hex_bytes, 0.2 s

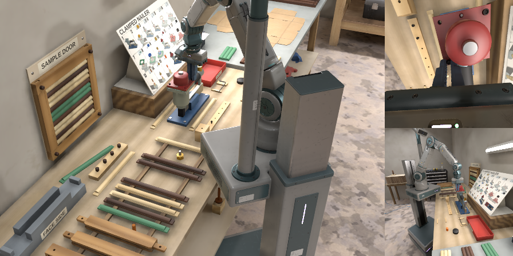R -5 988 1692, 0 100 0, -86 0 51, 7. Base. Camera 1179, 0 59 81, 100 1 0

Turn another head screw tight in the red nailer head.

8067E580A8007FED1DFF8800800800
